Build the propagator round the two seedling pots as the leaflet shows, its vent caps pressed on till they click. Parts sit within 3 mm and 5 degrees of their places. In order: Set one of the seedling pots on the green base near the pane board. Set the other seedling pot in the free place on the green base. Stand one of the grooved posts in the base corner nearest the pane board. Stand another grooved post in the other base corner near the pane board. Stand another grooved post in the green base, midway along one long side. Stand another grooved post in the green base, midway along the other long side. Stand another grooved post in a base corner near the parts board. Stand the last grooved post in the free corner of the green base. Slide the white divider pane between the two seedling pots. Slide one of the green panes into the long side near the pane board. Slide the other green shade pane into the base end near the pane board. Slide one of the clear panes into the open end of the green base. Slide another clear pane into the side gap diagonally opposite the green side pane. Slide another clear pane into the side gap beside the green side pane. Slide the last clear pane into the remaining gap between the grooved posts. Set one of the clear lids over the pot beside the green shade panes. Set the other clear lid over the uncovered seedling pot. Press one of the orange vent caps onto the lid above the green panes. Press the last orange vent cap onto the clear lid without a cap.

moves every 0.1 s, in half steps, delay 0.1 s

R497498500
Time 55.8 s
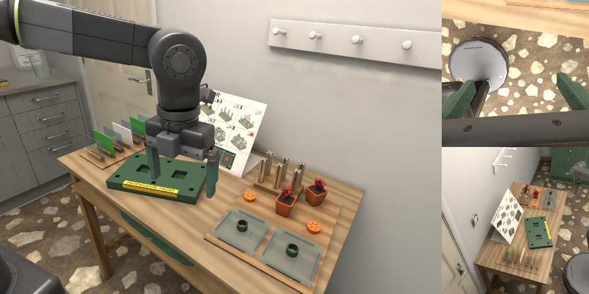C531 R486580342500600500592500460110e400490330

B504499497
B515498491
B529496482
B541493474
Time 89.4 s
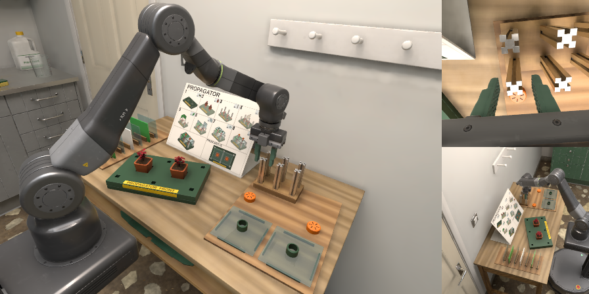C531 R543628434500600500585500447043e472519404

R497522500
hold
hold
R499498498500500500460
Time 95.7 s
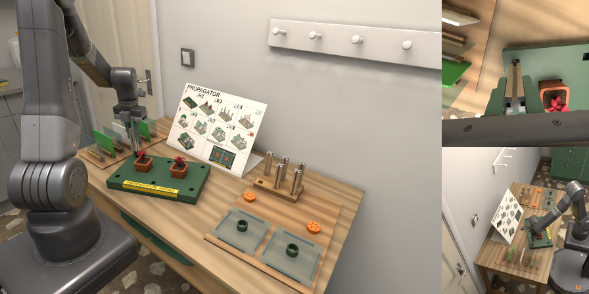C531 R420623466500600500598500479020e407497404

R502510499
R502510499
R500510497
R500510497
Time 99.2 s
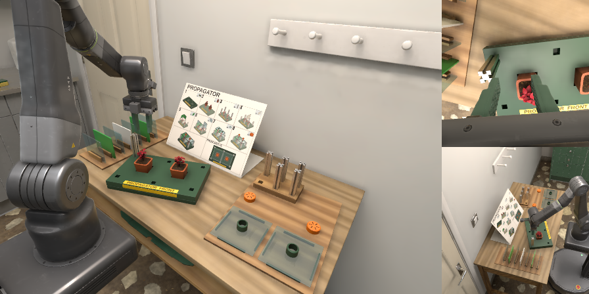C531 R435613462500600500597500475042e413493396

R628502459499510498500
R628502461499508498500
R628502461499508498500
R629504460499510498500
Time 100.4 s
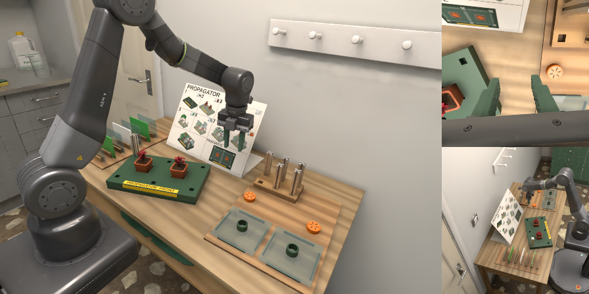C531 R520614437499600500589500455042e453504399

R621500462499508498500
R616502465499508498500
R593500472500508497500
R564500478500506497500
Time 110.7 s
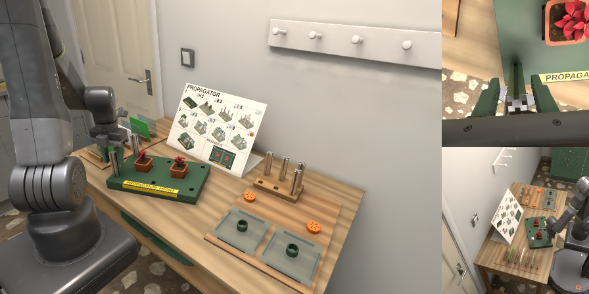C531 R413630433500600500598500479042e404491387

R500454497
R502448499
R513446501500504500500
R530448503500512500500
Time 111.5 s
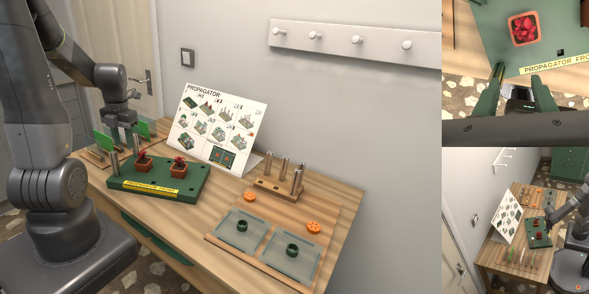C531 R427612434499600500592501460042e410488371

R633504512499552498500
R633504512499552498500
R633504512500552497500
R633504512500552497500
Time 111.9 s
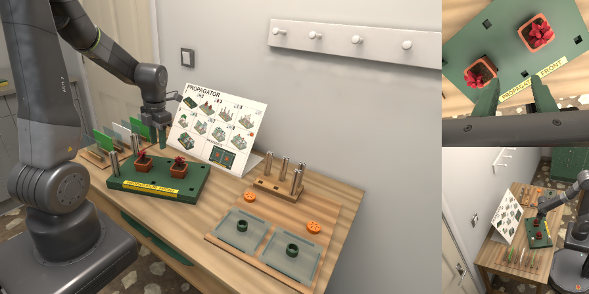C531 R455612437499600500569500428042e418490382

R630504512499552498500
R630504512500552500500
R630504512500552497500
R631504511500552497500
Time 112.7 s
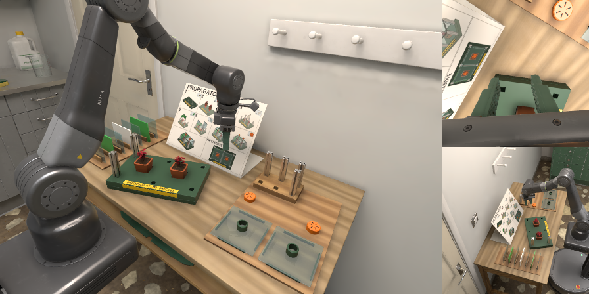C531 R513614442500600500497500400042e449503400

R624502511500550497500
R619502510500548497500
R595502508499538498500
R564500506500526500500
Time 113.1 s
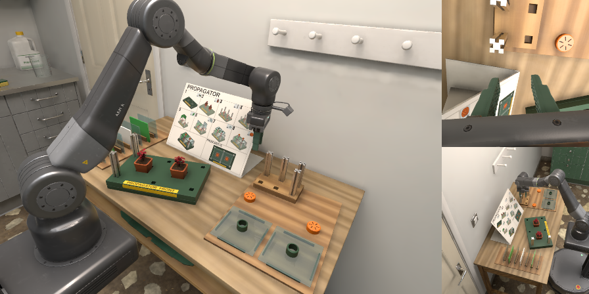C531 R541615445500600500460500409042e467516406

R532498504502514499500
R508498501500506497500
hold
R497498500
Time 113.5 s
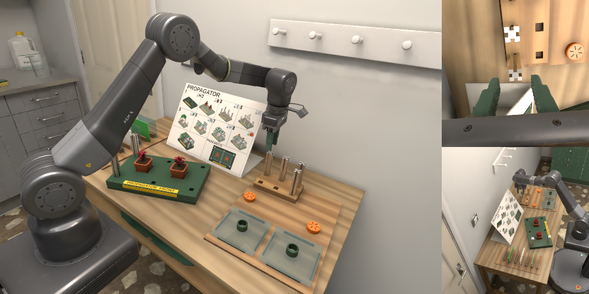C531 R550615445500600500448500415042e473522408

hold
hold
R497518500
R497538500
R499556498
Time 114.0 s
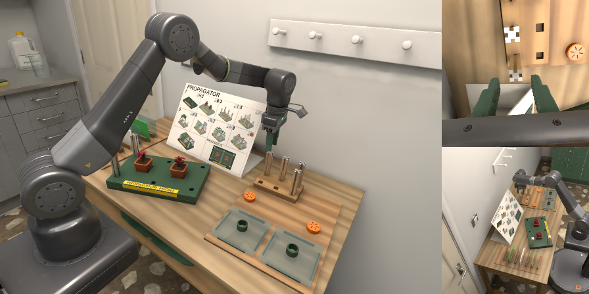C531 R550616446500600500448500415042e473522408

R499560498500502500500
R497554500
R497540500
R496520498
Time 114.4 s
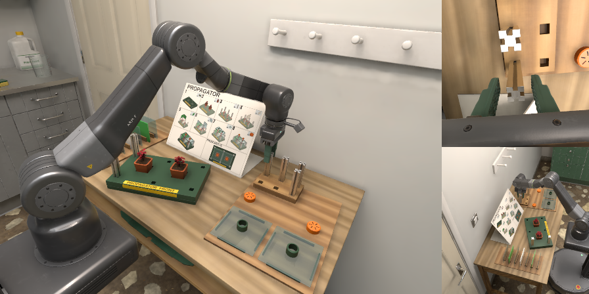C531 R550629445500600500447500415042e476527410

R499504498
hold
R497498500500500500460
R497498500500500500460
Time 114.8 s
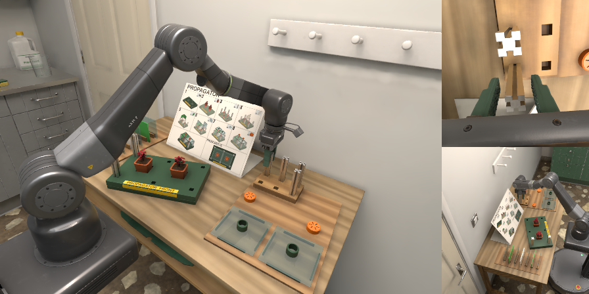C531 R550632445500600500447500415042e477528411

R497498500500500500460
R497498500500500500470
hold
hold
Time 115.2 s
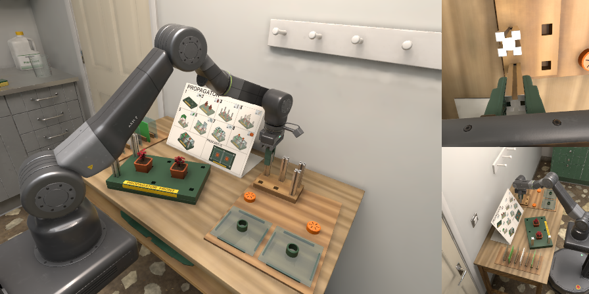C531 R550632445500600500447500415020e477528411

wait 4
R497482500
R497462500
R497442500
R497432500
R490428500500498500500
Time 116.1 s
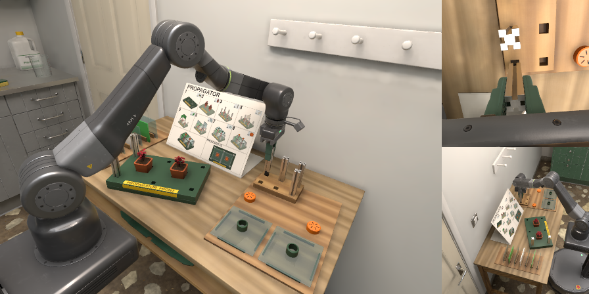C531 R550625445500600500447500415020e475525409

R484428502
R482442503
R486462501500498500500
R492480499
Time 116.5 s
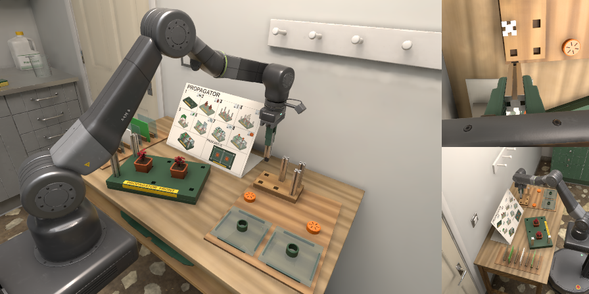C531 R548610446500600500448500415020e470519407

hold
hold
hold
hold
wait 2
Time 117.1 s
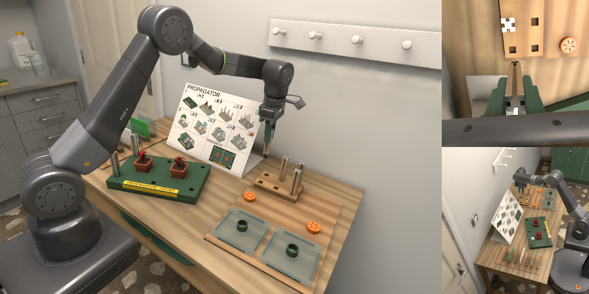C531 R547608446500600500448500414020e469518406

hold
R486484501
R465470503500498500500
R430470509502492499500
R401484513500490500500
R383498516500488500500
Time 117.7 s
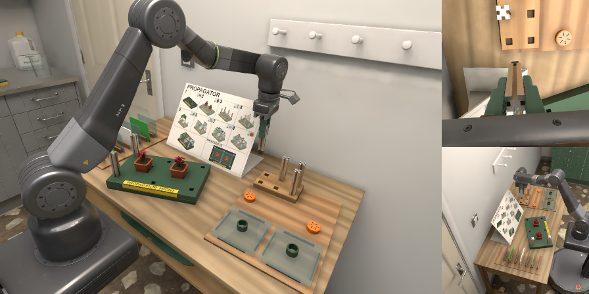C531 R540604447500600500451500413020e463513404

R376508516500488500500
R376512516498488501500
R377512515498488501500
R377514515501488502500
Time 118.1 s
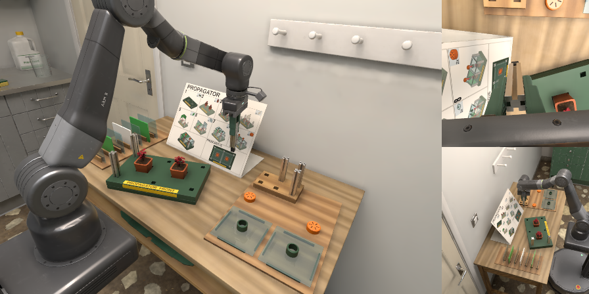C531 R513605451501600500459500409020e447503402

R377514515501488502500
R379514517501488502500
R379514517500488500500
R377516515500488500500
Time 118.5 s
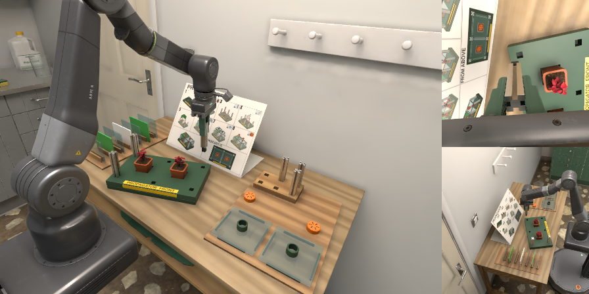C531 R486609455500600500468500405020e434497399

R380520516501488502500
R393530513501488502500
R411542510500490503500
R449546505
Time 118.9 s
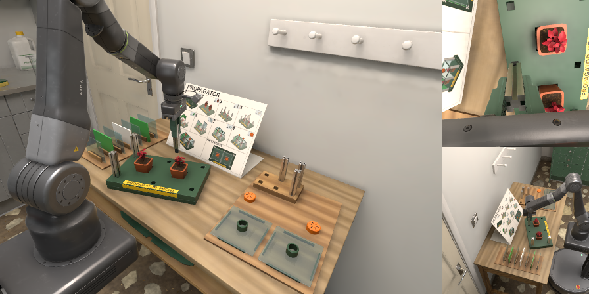C531 R461614458501600500476500403020e423495399

R486542501
R502524499
hold
hold
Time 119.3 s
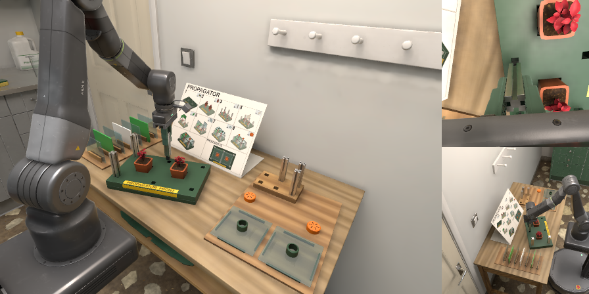C531 R454623459499600500478500402020e422497404

hold
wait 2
R502498499
hold
hold
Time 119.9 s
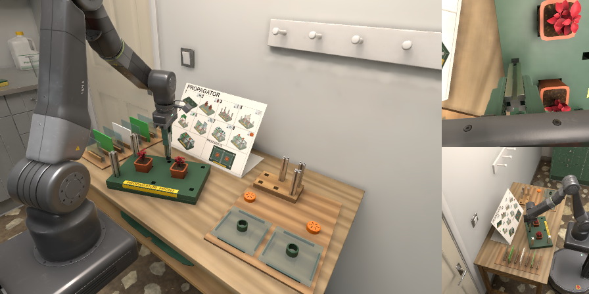C531 R455622459499600500478500402020e422497404

hold
R500502497
R500506497
R500508497
R500510497
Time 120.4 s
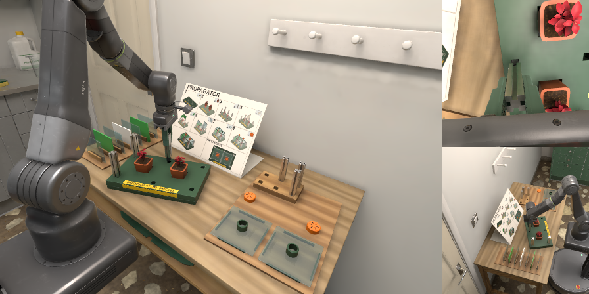C531 R455624459499600500478500402020e422498404

R500510497
R500510497
R500510497
R499510498
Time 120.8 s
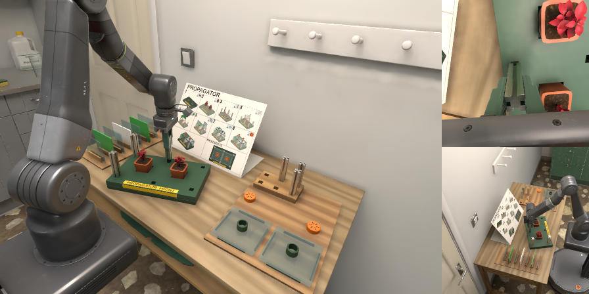C531 R455626459499600500478500402020e423498406

R499508498
R499508498
R500510497
R500510497
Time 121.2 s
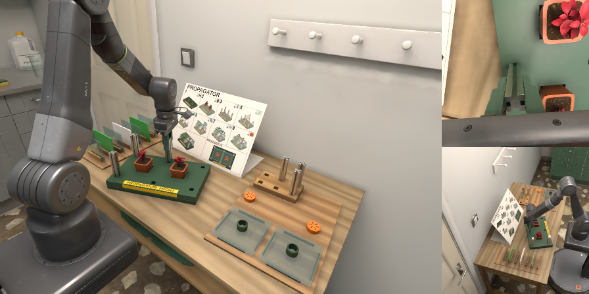C531 R455629459499600500478500402020e423499408

R499508498
hold
hold
R499500498500498500522
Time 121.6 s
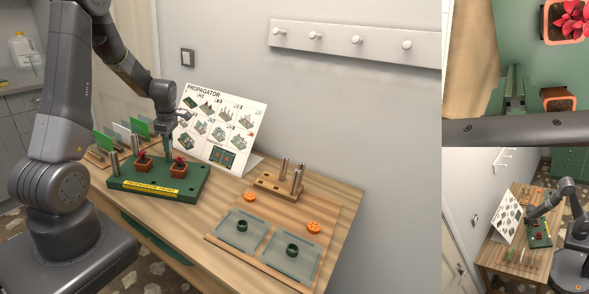C531 R455630459500600500478500402020e424500409

hold
hold
hold
R500500497
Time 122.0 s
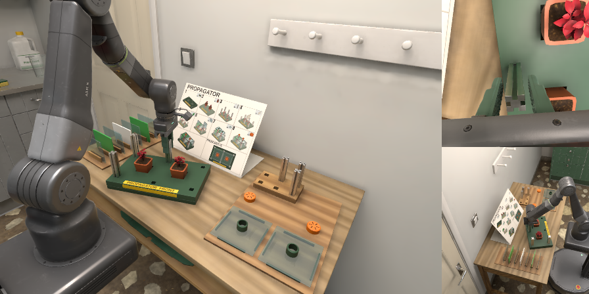C531 R455630459500600500479500402042e424500409

hold
hold
R499484498
R499464498
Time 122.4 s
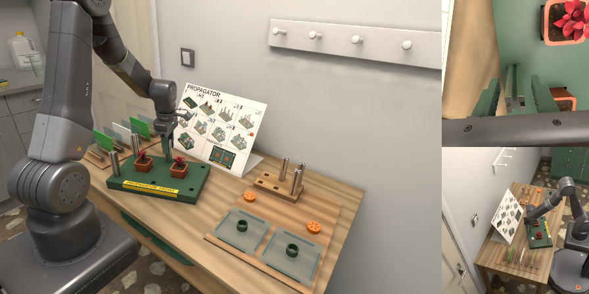C531 R455630459500600499479499402042e424500409

R499450498
R502446499
R515446497500502500500
R535448490500504500500
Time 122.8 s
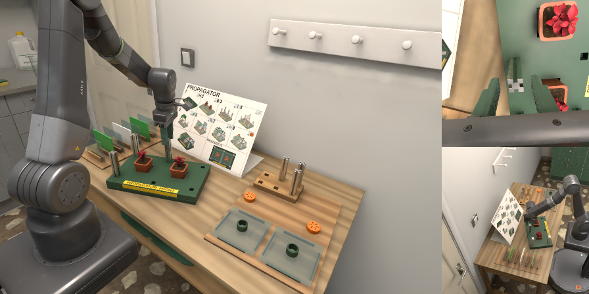C531 R455619459500600500479500402042e422497402

R571462483500508500500
R607482477500510500500
R626496475500510500500
R630502475500512500500
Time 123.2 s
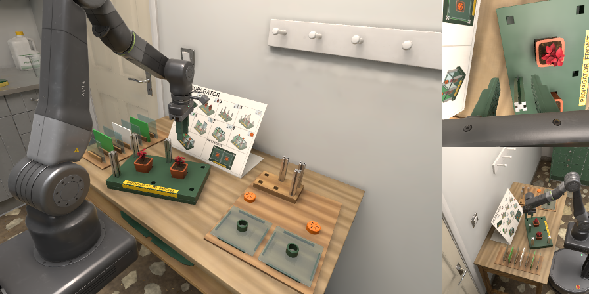C531 R473613455499600500473500404042e427496398

R629502473499512498500
R629502473500512497500
R627502474500512497500
R627504474499512498500
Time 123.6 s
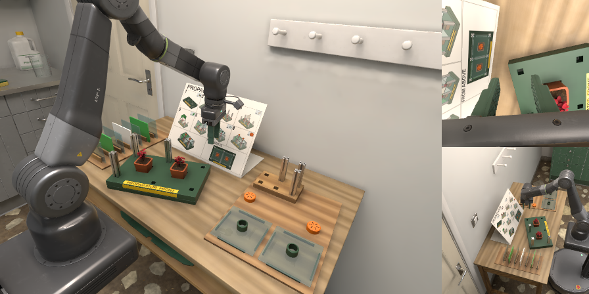C531 R502613450500600500464500407042e441501401

R627504474499512498500
R626502473502512499500
R626500473502512499500
R627502474499512498500
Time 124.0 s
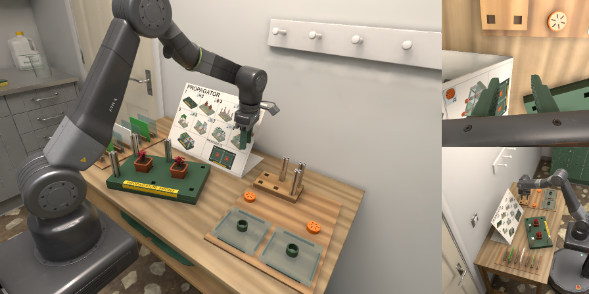C531 R531614444499600500456500410042e458509404

R623502475499512498500
R614502476500510497500
R590500481500508497500
R561500485500506500500
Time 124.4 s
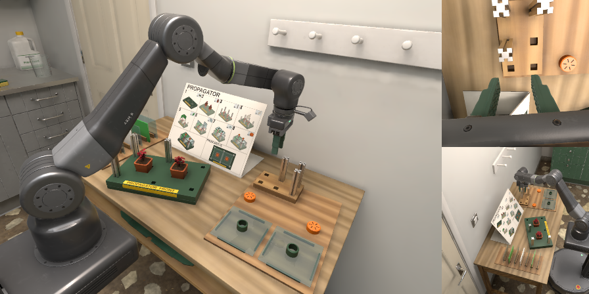C531 R557615439500600500448500414042e475522405

R530498493
hold
hold
hold
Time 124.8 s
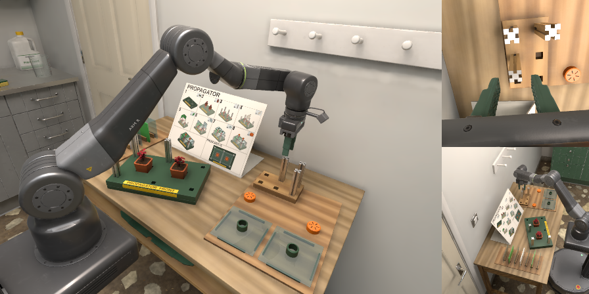C531 R563615437499600500447500415042e481528405

hold
hold
hold
R496498501
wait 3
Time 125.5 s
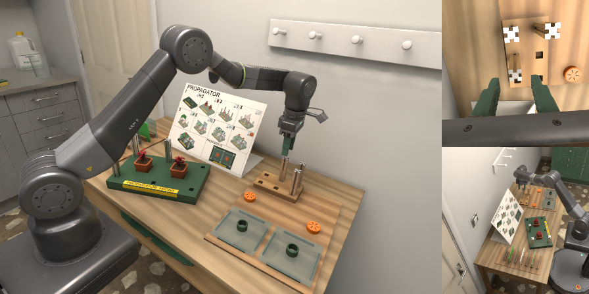C531 R563615437500600500447500415042e481528405

R497516500
R497538500
R497556500500498500500
R497560500
R497554500
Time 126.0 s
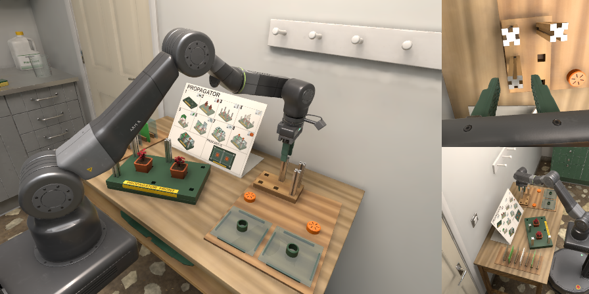C531 R563623438499600500447500415042e483530406

R497540500
R497520500
hold
hold
